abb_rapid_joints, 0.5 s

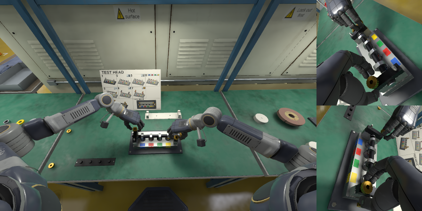R joints 62 62 -102 106 78 -55 -32, 394 -107 122, 0 -1 -100, 27 96 -1, 32, tips 15 23 124, 24 70 125, 6 70 125, -10 40 64, -21 39 59. L joints 48 72 -100 84 107 -61 -68, 451 126 122, 0 1 -100, 9 100 1, 31, tips 15 -24 124, 24 -70 125, 6 -70 125, -10 -41 64, -22 -40 57. Torso joints 652. Base. Camera 112 -1 710, 66 -1 -75, -2 -100 0
T_ROB_R: MoveAbsJ [61.6,62.4,-102.5,106.5,78.0,-54.6,-31.9], vmax, fine, tool0;
T_ROB_R: g_MoveTo 32.5;
T_ROB_R: Set_thumb [14.6,22.7,124.4];
T_ROB_R: Set_index [23.7,69.9,125.1];
T_ROB_R: Set_middle [6.2,70.5,125.5];
T_ROB_R: Set_ring [-10.0,40.0,63.6];
T_ROB_R: Set_little [-21.2,38.8,58.8];
T_ROB_L: MoveAbsJ [48.3,72.0,-99.7,84.1,107.1,-61.4,-68.2], vmax, fine, tool0;
T_ROB_L: g_MoveTo 31.3;
T_ROB_L: Set_thumb [15.4,-23.9,124.2];
T_ROB_L: Set_index [23.7,-70.2,125.4];
T_ROB_L: Set_middle [6.4,-70.2,125.0];
T_ROB_L: Set_ring [-10.3,-40.7,64.4];
T_ROB_L: Set_little [-21.8,-40.4,57.4];
Set_torso [651.7];
Set_base [0.0,0.0,0.0];

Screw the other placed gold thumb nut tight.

T_ROB_R: MoveAbsJ [47.0,66.0,-95.8,89.1,102.0,-73.7,-77.6], vmax, fine, tool0;
T_ROB_R: Set_thumb [14.5,23.4,124.3];
T_ROB_R: Set_index [23.7,69.3,125.1];
T_ROB_R: Set_middle [6.2,70.1,125.0];
T_ROB_R: Set_ring [-9.9,40.0,65.9];
T_ROB_R: Set_little [-20.8,38.8,59.1];
T_ROB_L: MoveAbsJ [55.9,77.1,-111.0,102.3,75.2,-36.2,-5.1], vmax, fine, tool0;
T_ROB_L: g_MoveTo 31.6;
T_ROB_L: Set_thumb [15.7,-24.2,124.2];
T_ROB_L: Set_index [23.6,-69.6,125.4];
T_ROB_L: Set_middle [6.3,-69.9,124.9];
T_ROB_L: Set_ring [-9.8,-40.4,66.1];
T_ROB_L: Set_little [-21.2,-39.5,59.3];
Set_torso [652.8];
Set_base [0.0,-0.1,0.0];
